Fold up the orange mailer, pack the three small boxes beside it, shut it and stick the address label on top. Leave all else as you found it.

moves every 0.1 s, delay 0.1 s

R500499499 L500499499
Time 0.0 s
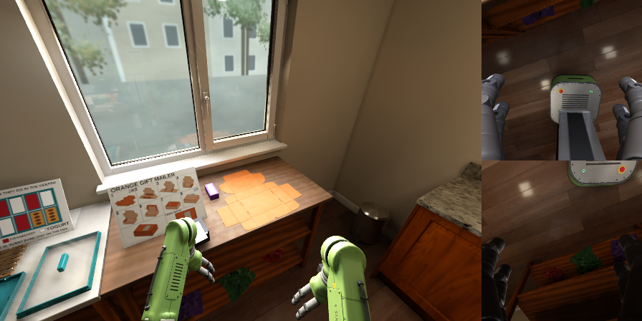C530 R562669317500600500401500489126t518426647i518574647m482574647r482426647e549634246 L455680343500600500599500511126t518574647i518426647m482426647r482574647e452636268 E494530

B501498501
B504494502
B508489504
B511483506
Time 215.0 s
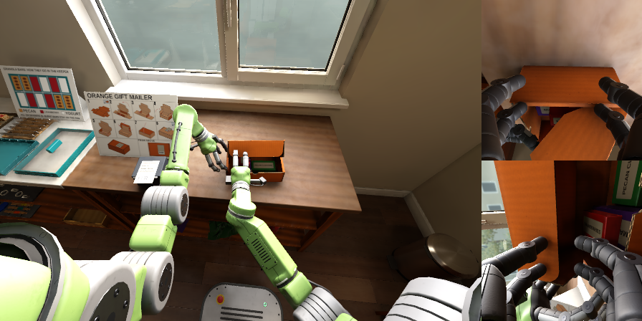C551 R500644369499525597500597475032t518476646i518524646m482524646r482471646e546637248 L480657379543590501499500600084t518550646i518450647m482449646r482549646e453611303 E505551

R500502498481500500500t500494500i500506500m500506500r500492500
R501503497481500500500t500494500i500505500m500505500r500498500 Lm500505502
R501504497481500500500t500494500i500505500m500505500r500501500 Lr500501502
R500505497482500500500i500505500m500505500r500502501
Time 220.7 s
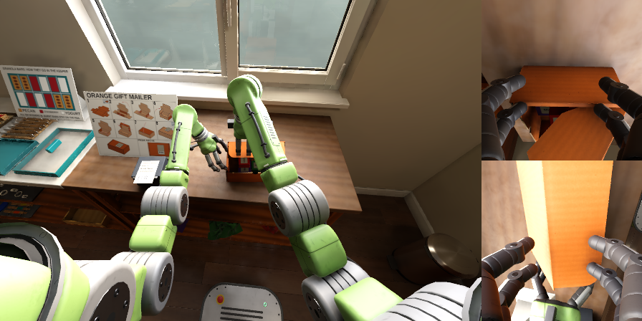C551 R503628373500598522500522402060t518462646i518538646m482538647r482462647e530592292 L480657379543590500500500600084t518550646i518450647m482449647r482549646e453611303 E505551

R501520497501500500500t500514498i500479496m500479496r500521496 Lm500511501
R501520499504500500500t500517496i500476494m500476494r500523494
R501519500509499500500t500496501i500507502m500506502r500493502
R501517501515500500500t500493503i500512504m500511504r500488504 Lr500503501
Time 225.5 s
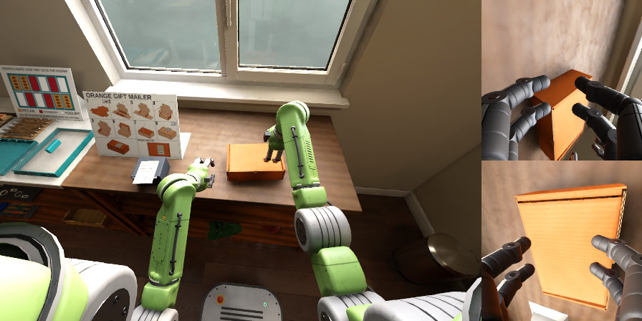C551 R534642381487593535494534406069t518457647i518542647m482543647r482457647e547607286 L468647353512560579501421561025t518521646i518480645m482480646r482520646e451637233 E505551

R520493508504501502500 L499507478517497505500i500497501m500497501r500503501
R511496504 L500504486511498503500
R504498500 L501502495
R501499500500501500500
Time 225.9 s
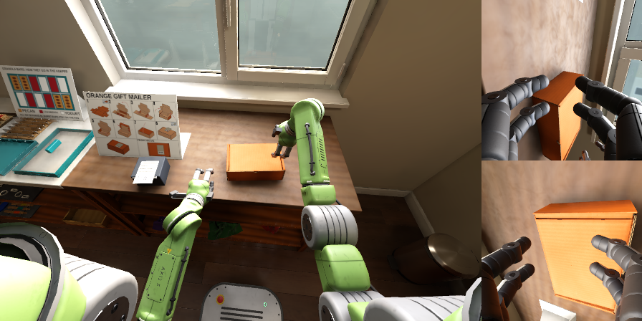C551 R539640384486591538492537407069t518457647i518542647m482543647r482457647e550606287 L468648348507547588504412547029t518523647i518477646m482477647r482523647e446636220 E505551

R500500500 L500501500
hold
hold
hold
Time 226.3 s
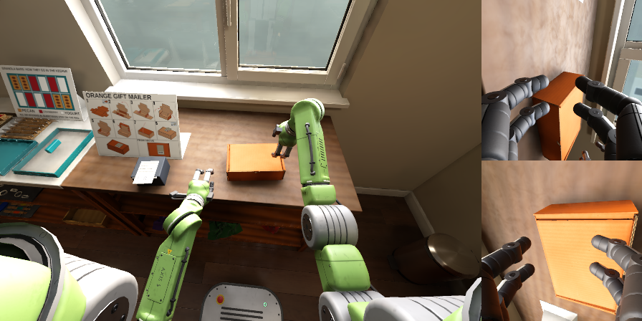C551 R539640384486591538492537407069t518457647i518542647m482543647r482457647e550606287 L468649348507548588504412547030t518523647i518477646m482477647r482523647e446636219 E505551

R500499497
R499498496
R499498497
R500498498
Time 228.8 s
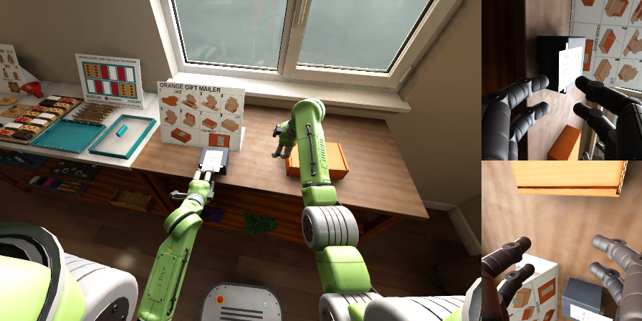C551 R539640383485591538491537407069t518457647i518542647m482543647r482457647e549606286 L467649348507548588504412548030t518523647i518477646m482477647r482523647e445636219 E505551

hold
hold
hold
hold
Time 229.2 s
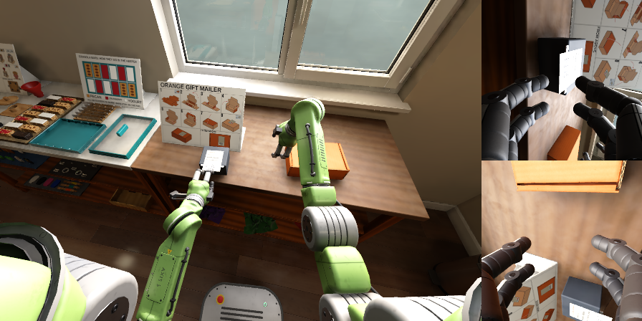C551 R539639383486591538492537408069t518457647i518542647m482543647r482457647e550606286 L468649348507548588503412547030t518523647i518477646m482477647r482523647e447636220 E505551

L501505508t500498499i500502499m500502499r500498499
L501511517t500494498i500507498m500508498r500493498
L501514522t500498500i500501500m500502500r500498500
L501514522501501500500t500496499i500505499m500505499r500495499
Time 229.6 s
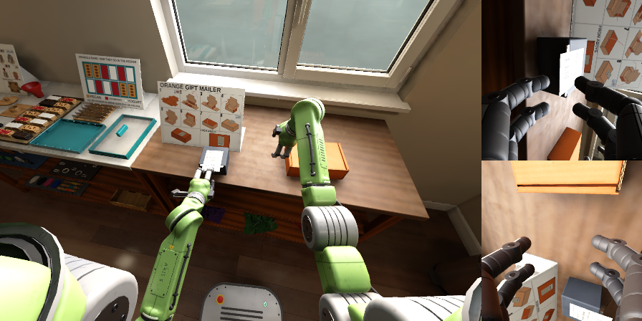C551 R539639383486591538492537408069t518457647i518542647m482543647r482457647e550606286 L468652353507548588504412547023t518519646i518481645m482481646r482519645e448639225 E505551

L502512519t500499501i500501501m500500501r500499501
L502509516t500498500i500502500m500503500r500497500
L501504514t500500501i500499501m500499501r500500501
L501501512t500499500i500502500m500502500r500498500
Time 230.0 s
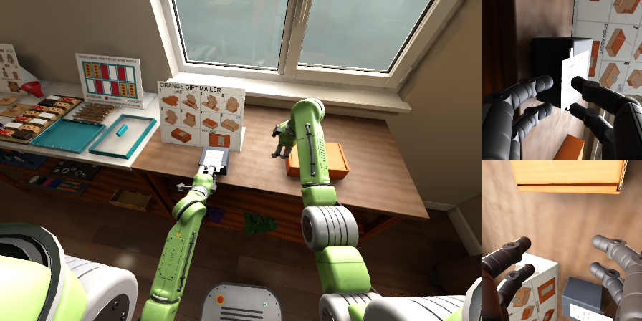C551 R539639383486591538492537407069t518457647i518542647m482543647r482457647e550606286 L469657361508547588504412547019t518517646i518482646m482483646r482517646e450641232 E505551

L501499506t500501501i500500501m500499501r500501501
Lt500501500m500499500
L500499499
Lt500497500i500502500m500503500r500497500
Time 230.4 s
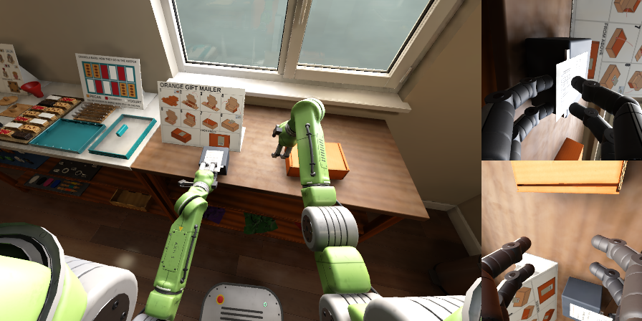C551 R539639383486591538492537407069t518457647i518542647m482543647r482457647e550606286 L469657364508547588504412547020t518518647i518482647m482482646r482518647e450641234 E505551

Lt500495500i500505500m500505500r500494500
Lt500495500i500505500
Lt500495500i500505500m500505500r500494500
Lt500495500i500505500m500505500r500494500
Lt500495500i500505500m500505500r500494500
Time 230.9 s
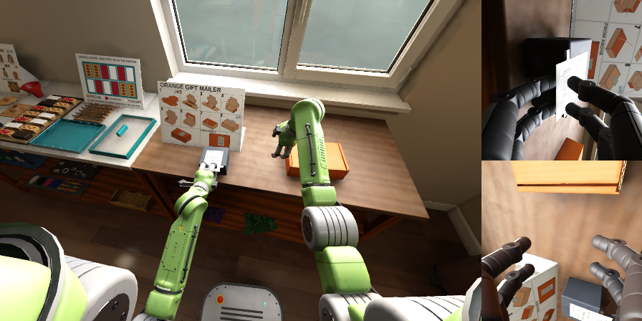C551 R539639383486591538492537407069t518457647i518542647m482543647r482457647e550606286 L469657364508547588504412547008t518512647i518487647m482488647r482511647e450641234 E505551

Lt500495500i500505500m500505500r500494500
Lt500495500i500506500m500505500
Lt500499499i500502499m500502499r500497498
Lt500497498i500507497m500507497r500492496
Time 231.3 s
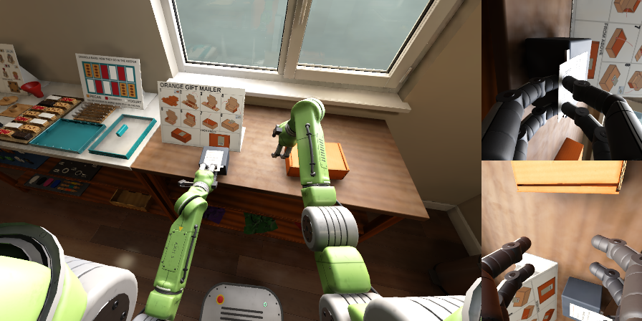C551 R539639383486591538492537408069t518457647i518542647m482543647r482457647e550606286 L469657364508547588504412547000t518507647i518492647m482491647r482507648e450641234 E505551

Lt500494497i500510495m500510495r500488494
Lt500494497
Li500508496
L500499498
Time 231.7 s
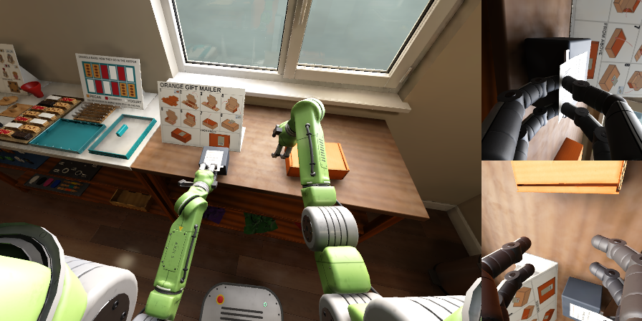C551 R539639383486591538492537407069t518457647i518542647m482543647r482457647e550606286 L469657364508547588504412547000t518506646i518493646m482493646r482506647e450641234 E505551

L500492498m500508496
L500485497
L500480494
L499477492
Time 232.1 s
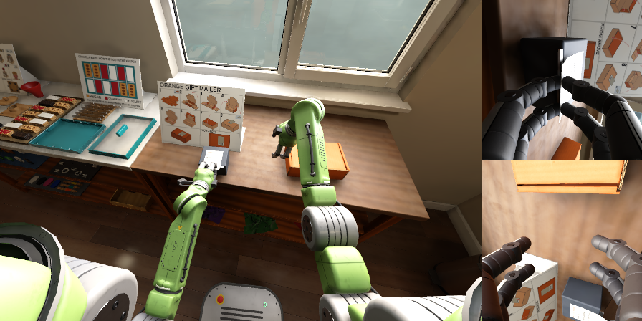C551 R539639383486591538492537407069t518457647i518542647m482543647r482457647e550606286 L469653363508547588504412547000t518506646i518494646m482493646r482505646e450640234 E505551

L499472489
L499468485
L498469478
L497472472
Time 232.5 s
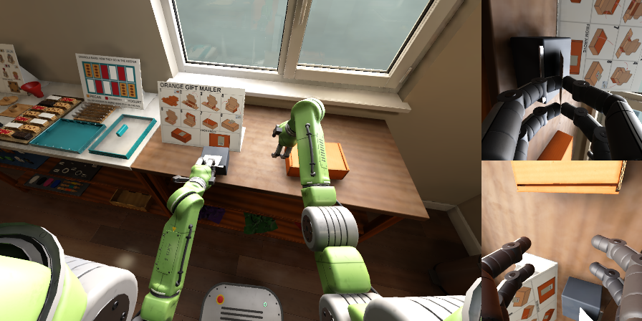C551 R539639383486591538492537407069t518457647i518542647m482543647r482457647e550606286 L469641358508547588504412547000t518506646i518494646m482493646r482505646e449638231 E505551

L497477470
L498483474
L499491485
L500497495
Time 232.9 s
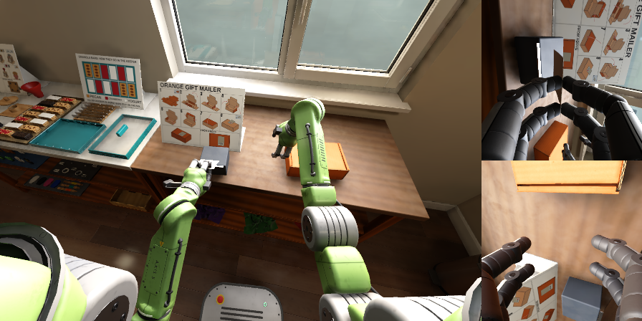C551 R539639383486591538492537408069t518457647i518542647m482543647r482457647e550606286 L468632347508547588504412547000t518506646i518494646m482493646r482505646e447635224 E505551

hold
hold
hold
hold
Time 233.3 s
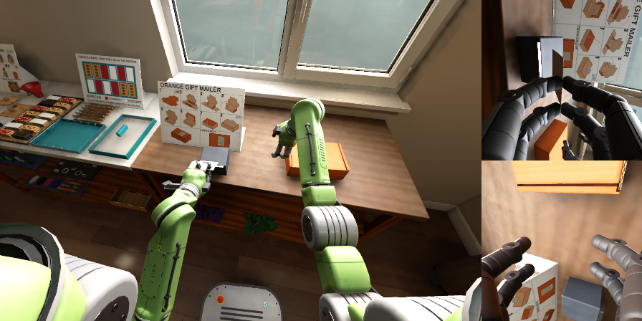C551 R539639383486591538492537407069t518457647i518542647m482543647r482457647e550606286 L468632347508547588504412547000t518506646i518494646m482493646r482505646e447635223 E505551

L500500498
hold
hold
hold
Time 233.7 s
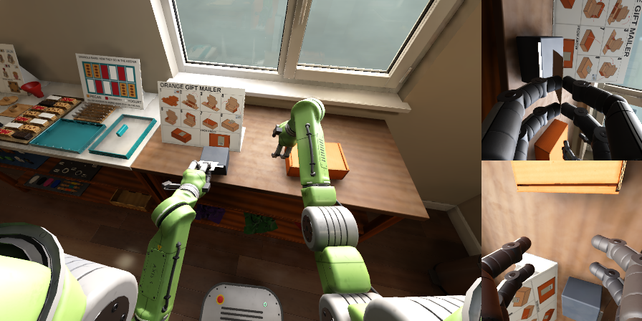C551 R539639383486591538492537408069t518457647i518542647m482543647r482457647e550606286 L468632347508547588504412547000t518506646i518494646m482493646r482505646e447635223 E505551

B500498500
B502491500
B504482500
L503499499 B507472500
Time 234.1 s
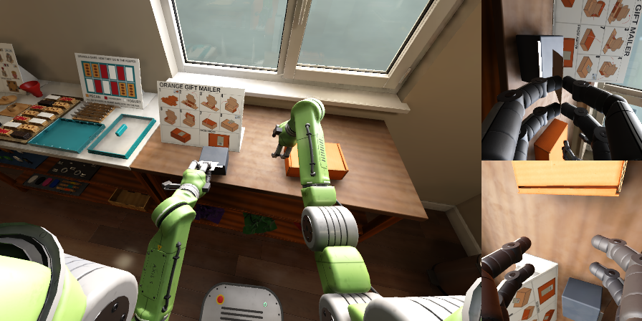C551 R540639383486591538492537408069t518457647i518542647m482543647r482457647e552606287 L468632347508547588504412547000t518506646i518494646m482493646r482505646e450635224 E505551

B509463500
B510455500
B511448500
B513443500
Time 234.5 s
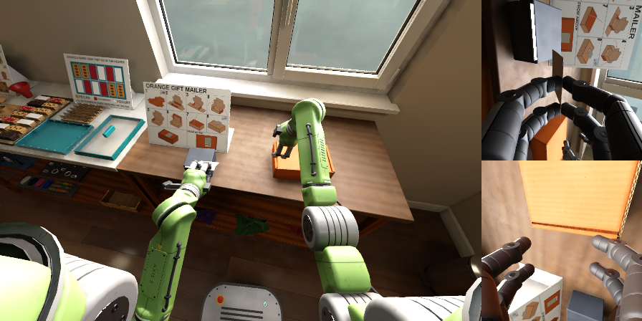C551 R540639383486591538492537407069t518457647i518542647m482543647r482457647e551606286 L468632347508547588504412547000t518506646i518494646m482493646r482505646e448635223 E505551

B514439500
B515436500
B515436500
B514436500
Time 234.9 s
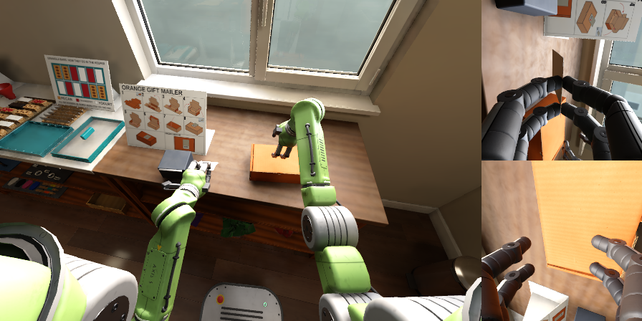C551 R539639383486591538492537408069t518457647i518542647m482543647r482457647e550606286 L467632347508547588504412547000t518506646i518494646m482493646r482505646e447635223 E505551

B514438500
B513442500
B512447500
L498500499500500500500 B511453500
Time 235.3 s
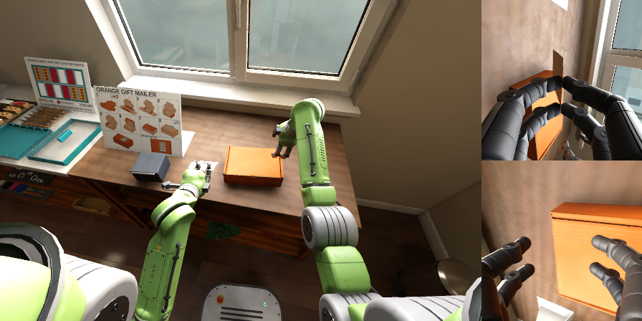C551 R539639383485591538492537407069t518457647i518542647m482543647r482457647e549606286 L467632347508547588504412547000t518506646i518494646m482493646r482505646e446635223 E505551

B509461500
B507469500
B505478500
B503488500
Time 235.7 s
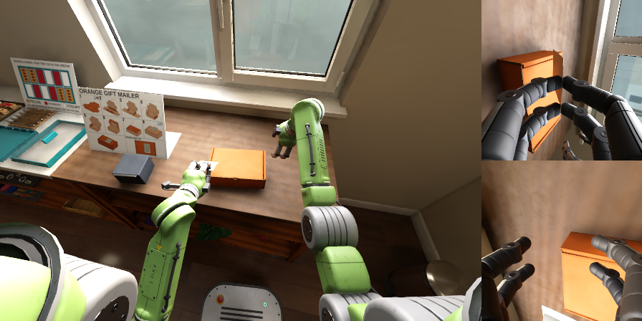C551 R538639383485591538491537407069t518457647i518542647m482543647r482457647e548606286 L467632346508547588505412547000t518506646i518494646m482493646r482505646e446635223 E505551

hold
hold
hold
Lt500494497i500506497m500507497
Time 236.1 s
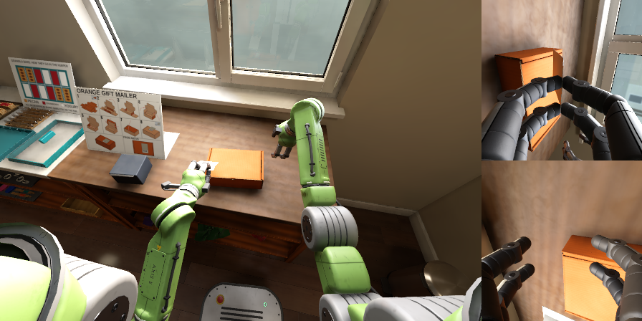C551 R539639383486591538492537408069t518457647i518542647m482543647r482457647e550606286 L468632347508547588504412547000t518506646i518494646m482493646r482505646e448635223 E505551

hold
hold
hold
hold
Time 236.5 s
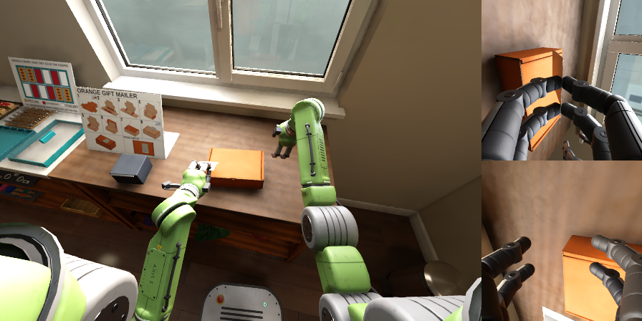C551 R539639383486591538492537407069t518457647i518542647m482543647r482457647e549606286 L467632347508547588504412547000t518506645i518493646m482493646r482505646e447635223 E505551

hold
L512500506
L526501515
R501499499 L535502521
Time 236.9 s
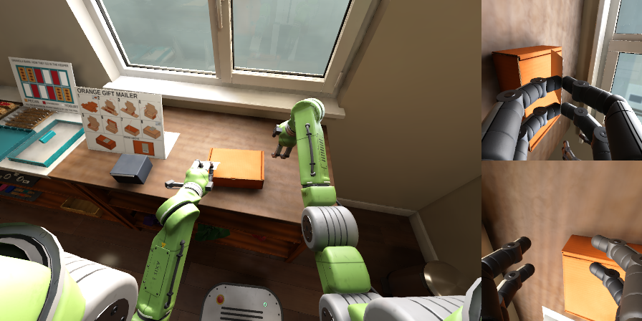C551 R539639383486591538492537408069t518457647i518542647m482543647r482457647e550606287 L473633350508547588504412547000t518506645i518493646m482493646r482505646e447636229 E505551

L540502523
L542502524500501500500
R500499498501501500500 L541502523
R500498498 L537501520
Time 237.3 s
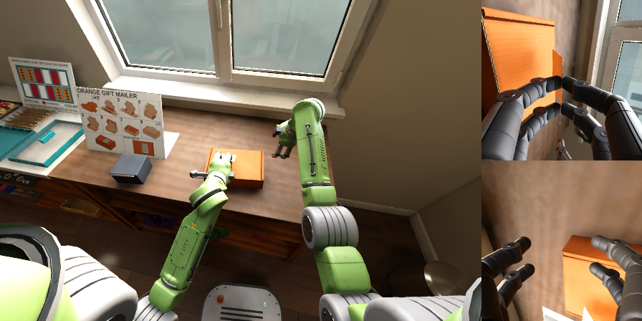C551 R539639383486591538491537408069t518457647i518542647m482543647r482457647e550607285 L490634361508547588505412547000t518506645i518493646m482493646r482505646e451638245 E505551

R500498498 L530501516
L517500509
L505500502
hold
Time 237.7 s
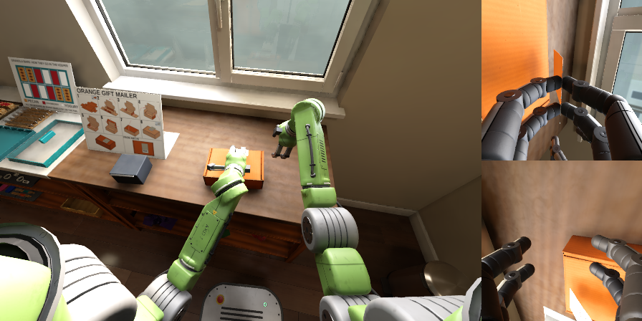C551 R539639383486591539491538408069t518457647i518542647m482543647r482457647e549607285 L498634366508547588505412547000t518506645i518493646m482493646r482505646e456638252 E505551

hold
hold
hold
hold
R500500500 L500500500
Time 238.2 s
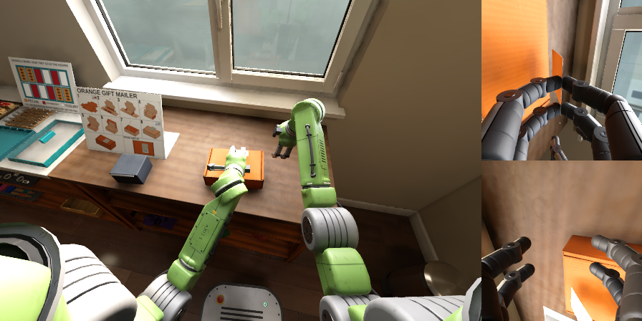C551 R539639383486591539491538408069t518457647i518542647m482543647r482457647e550607285 L498634366508547588505412547000t518506645i518493646m482493646r482505646e456638252 E505551

hold
hold
hold
R489501504498500499500 L500507504
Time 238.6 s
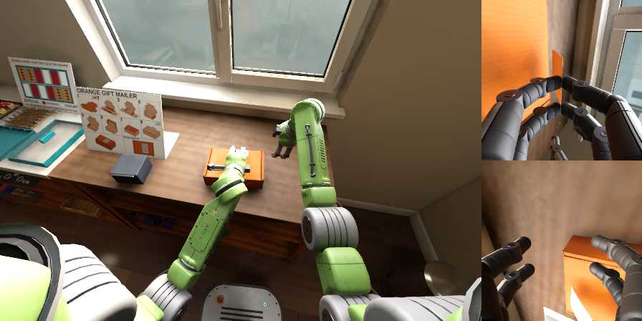C551 R539639383486591539491538408069t518457647i518542647m482543647r482457647e550607286 L498635366508547588505412547000t518506645i518493646m482493646r482505646e456638252 E505551

R477504510495500498500 L501515509500499500500
R468505516493500497500 L500518508500498500500
R464506518493500497500 L499518503
R466504516494500497500 L499516495
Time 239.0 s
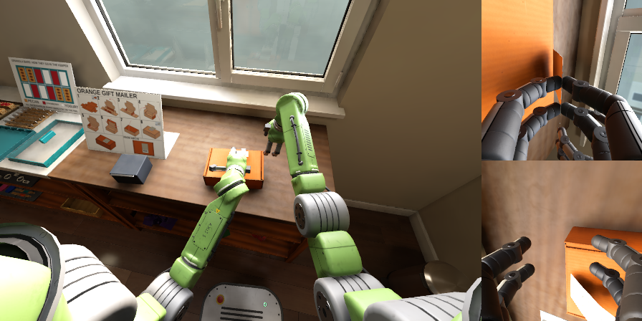C551 R527642389490595530492529405069t518457647i518542647m482543647r482457647e543600296 L498642369507547588504412547000t518506645i518493646m482493646r482505646e456639252 E505551

R470503512495500498500 L499513490
R473502507496500499500 L500509490
R474503504496500499500 L500506493499500500500
R471504504495500499500 L500504494
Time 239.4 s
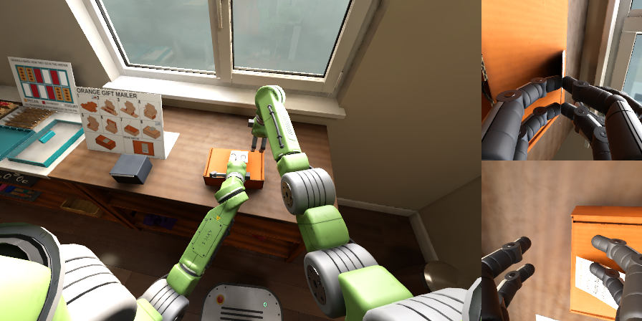C551 R515644393492597522493521403069t518457647i518542647m482543647r482457647e536592304 L498646366507548588504412547000t518506645i518493646m482493646r482505646e454640249 E505551

R468504505495501499500e480482520 L500505495498500500500e499499499
R469504505496501499500e481484518 L500506496e500500499
R474504503497500499500 L500505496499500500500e500502499
R485509497 L500502496499500500500
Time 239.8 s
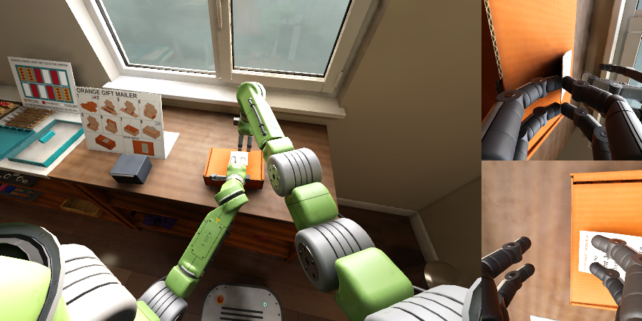C551 R502646395494599515492514401069t518457647i518542647m482543647r482457647e529584312 L498648364507550587504413549000t518506645i518493646m482493646r482505646e454639247 E505551

R495515492500500500500
R500516492
R501511495
R501508498
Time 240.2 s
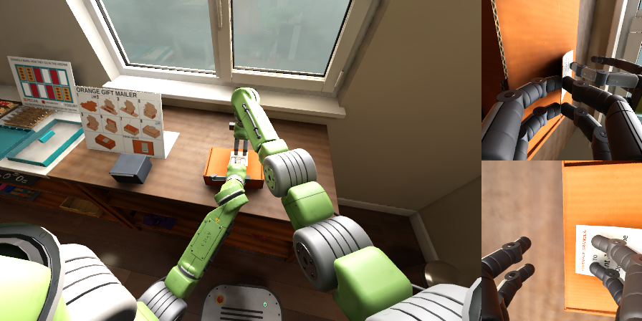C551 R500651393495599514492514401069t518457647i518542647m482543647r482457647e528588310 L498648364507550586504413550000t518506645i518493646m482493646r482505646e453639248 E505551

R501508499
R501509499
R501512499
R501512499i500500501
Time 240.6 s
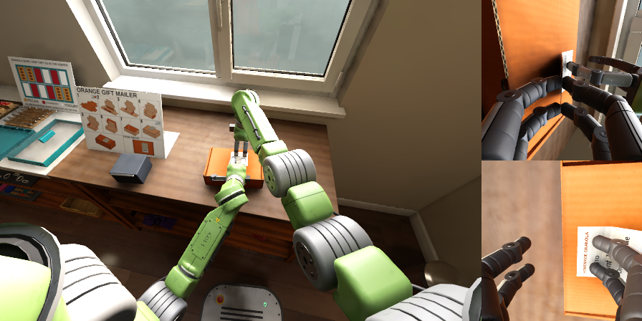C551 R500652394495599514492514401070t518457647i518543645m482543647r482457647e528587312 L498648364507550586504413550000t518506645i518493646m482493646r482505646e454639249 E505551

hold
Ri500500502
hold
Rm500501500 Lt500496499i500505499m500506498r500492496
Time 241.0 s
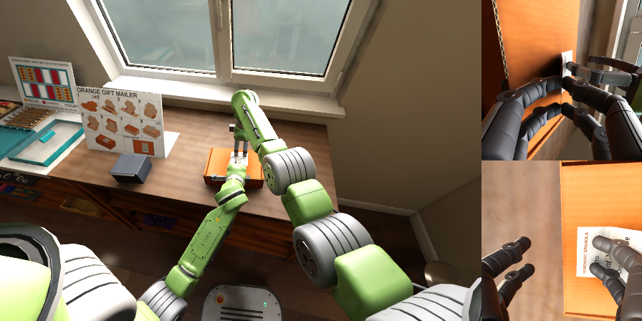C551 R501652394495599513492513401070t518457647i518543645m482542647r482457647e527587313 L498648364507550586504413550000t518506645i518493646m482493646r482505646e454639249 E505551

Ri500501503 Lt500499500i500502500m500502500r500497499
Lt500501500i500499500m500499500r500501500
Lt500501500m500499500
Ri500501504 Lt500502499i500498499m500498499r500502499
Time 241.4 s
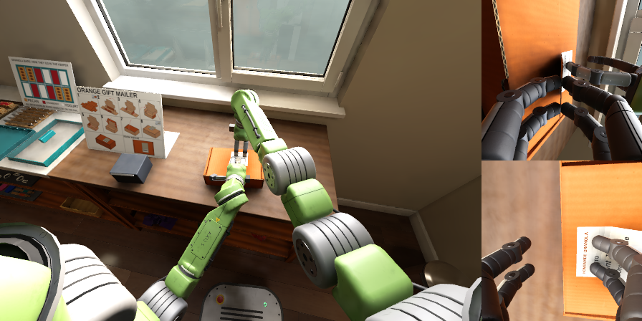C551 R501652394495599513492513401069t518457647i518542645m482543647r482457647e527587313 L498648364507550586504413550000t518507646i518492646m482492646r482506647e454639249 E505551

Lt500503500i500498500m500497500r500503500
Lt500506500i500494500m500493500r500508500
Lt500506500i500493500m500492500r500508500
Ri500502502 Lt500505500i500494500m500492500r500507500
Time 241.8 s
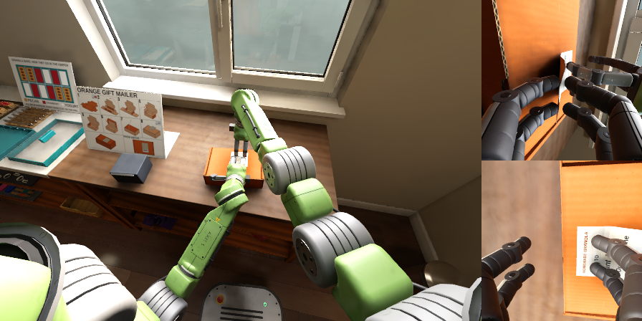C551 R501652394495599513492513401069t518457647i518542647m482543647r482457647e527586313 L498648364507550586504413550010t518513646i518487646m482486646r482512646e454639249 E505551

Lm500494500
Lt500503501i500497501m500495501
L500499496
L500499492r500501500
